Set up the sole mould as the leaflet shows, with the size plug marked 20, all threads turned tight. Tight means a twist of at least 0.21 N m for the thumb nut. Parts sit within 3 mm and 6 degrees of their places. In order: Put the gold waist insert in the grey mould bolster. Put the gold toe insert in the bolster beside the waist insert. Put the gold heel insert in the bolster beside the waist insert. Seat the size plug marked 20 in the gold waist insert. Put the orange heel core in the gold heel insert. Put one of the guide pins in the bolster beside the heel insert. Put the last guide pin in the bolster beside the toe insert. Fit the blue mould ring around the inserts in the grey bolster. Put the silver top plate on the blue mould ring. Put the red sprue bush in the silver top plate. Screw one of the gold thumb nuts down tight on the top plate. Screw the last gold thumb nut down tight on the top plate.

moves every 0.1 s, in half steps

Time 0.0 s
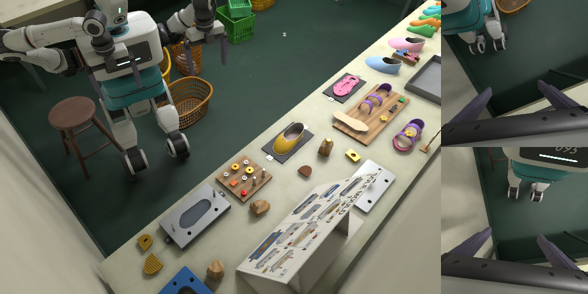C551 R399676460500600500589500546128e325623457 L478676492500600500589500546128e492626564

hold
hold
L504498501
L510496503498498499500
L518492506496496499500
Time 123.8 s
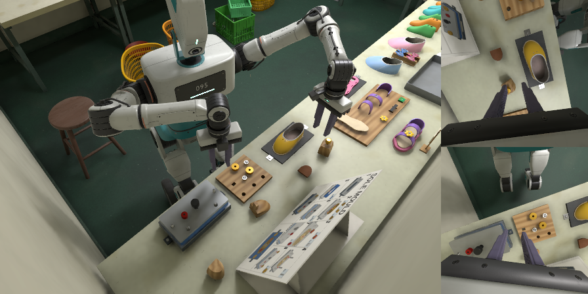C551 R492704397500600500595500532037e416639389 L583705434501600500443500582040e582639509

R568518589501466498500e576498515
R560536577500480500500
R539558548
R516572519
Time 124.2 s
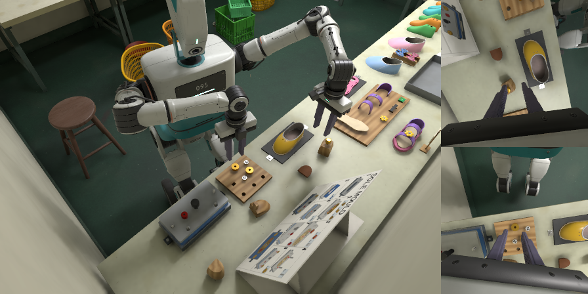C551 R503713411499600499589501545037e431640391 L583705434501600500443500582040e582639509

R503572503
R500558500
R500542500
R499526497
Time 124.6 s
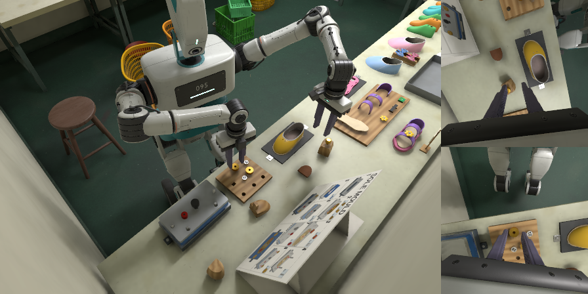C551 R503725411500600500590501544037e433646389 L583705434501600500443500582040e582640509

R498514499
Re497496501
hold
hold
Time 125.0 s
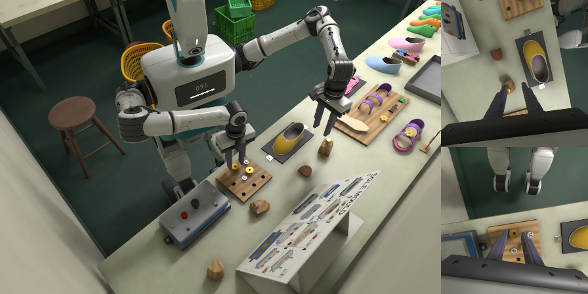C551 R503726411500600500590500544037e433646389 L583705434501600500443500582040e582640509

hold
R500516500
R500530500502498501500
R500526500
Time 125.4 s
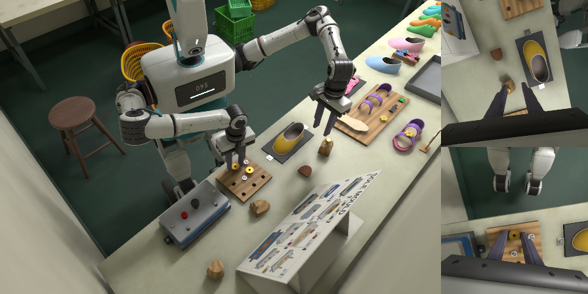C551 R503730411499600501589500545037e433648388 L583705434501600500443500582040e582640509

R501514498
hold
hold
R500500500498500499463
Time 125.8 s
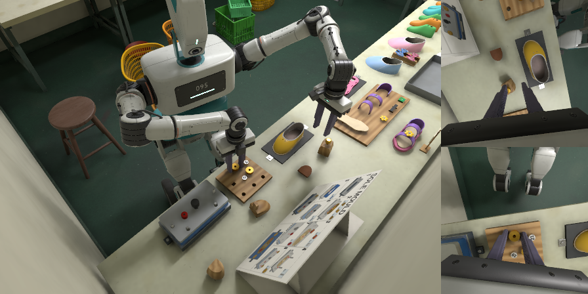C551 R503731411500600500589500545037e434649388 L583705434501600500443500582040e582640509

hold
R500500500500500500500
hold
hold
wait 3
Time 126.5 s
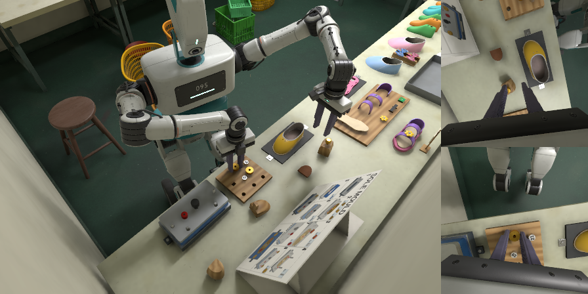C551 R503731411500600500589500545029e434649388 L583705434501600500443500582040e582640509

R500480500
R501454498
R498428495
R492414486500496500500e479464511
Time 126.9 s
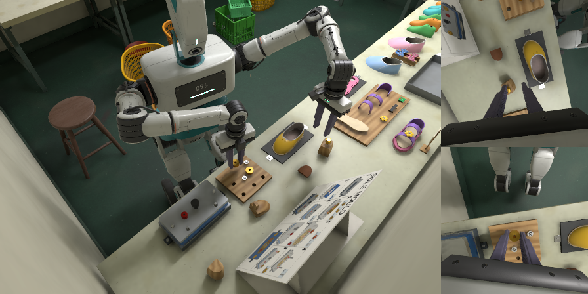C551 R503722411500600500589500545029e432645389 L583705434501600500443500582040e582640509

R478416463500480500500e463472503
R463426436500464500500e448490490
R449454416500456500500e438508482
R444482407499456502500e439518480
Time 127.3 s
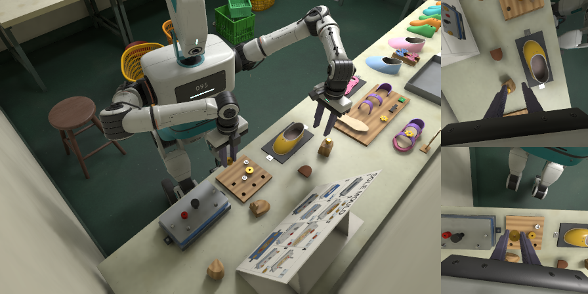C551 R496707398501600500576499564029e421642388 L583705434501600500443500582040e582640509

R448502413499460502500e447524482
R454510424499464502500e456524485
R465518441499476502500e468520490
R475524458498486499500
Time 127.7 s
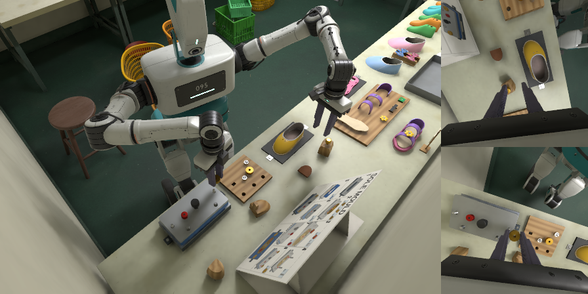C551 R485709382500600501558499582029e411648384 L583705434501600500443500582040e582640509

R488526480498494499500
R496522494
R502514501
R502506501500500500500
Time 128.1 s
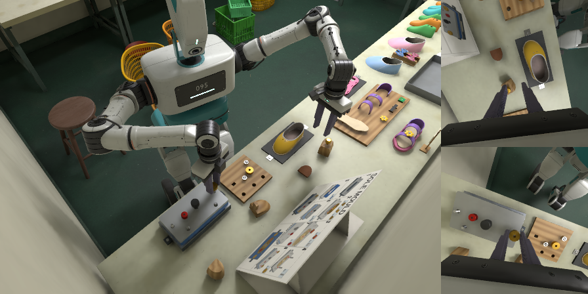C551 R484713379500600500556500583029e409650383 L583705434501600500443500582040e582640509

hold
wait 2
R500502500
R500506500
R500508500
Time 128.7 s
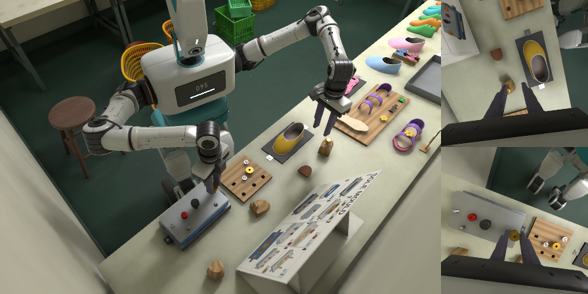C551 R484714379500600500555500583029e409651383 L583705434501600500443500582040e582640509

R500510500
R499512502
R499512502
R500510500
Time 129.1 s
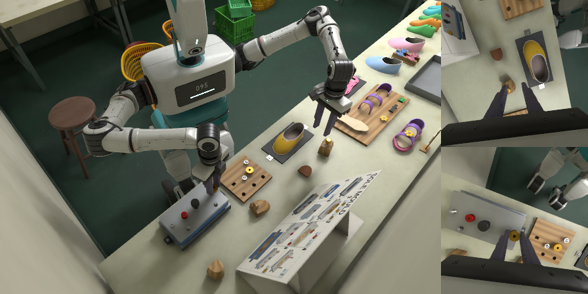C551 R484717379500600500555500583029e409652382 L583705434501600500443500582040e582640509

R500506500
R500506500
R500504500
R500506500
R500510500
hold
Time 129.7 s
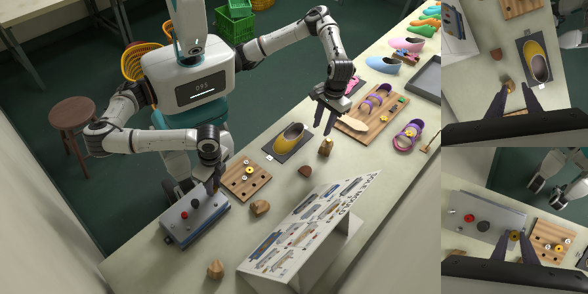C551 R484717379500600500555500583029e409652382 L583705434501600500443501582040e582639509

R500500500
hold
hold
hold
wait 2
